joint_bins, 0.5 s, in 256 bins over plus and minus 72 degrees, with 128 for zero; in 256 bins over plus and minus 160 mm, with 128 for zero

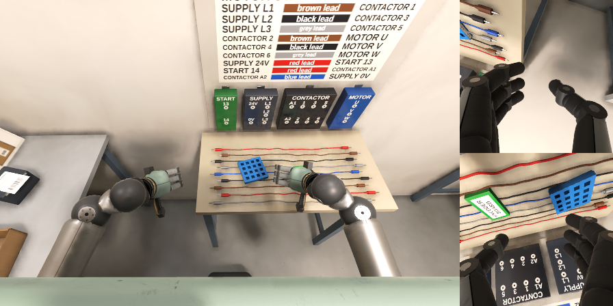R joints -14 17 0 124 -36 -64 -35, 492 -219 995, 62 10 -78, 4 99 15, 76, tips 0 -48 145, 23 47 147, 0 46 147, -23 46 147. L joints -15 25 -4 129 -44 -64 -14, 468 209 1011, 61 -11 -78, -11 97 -22, 33, tips 0 27 145, 23 -24 146, 0 -24 146, -23 -25 147. Torso joints 926. Base. Head 0 54. Camera 125 0 1643, 58 0 -81, 0 -100 0

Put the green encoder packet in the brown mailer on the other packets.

141 138 113 117 144 112 115 154 128 128 128 128 128 128 128 128 128 128 128 128 128 128 128 128 128 128 128 67 128 128 128 128 128 128 128 128 128 128 128 128 128 128 128 128 128 128
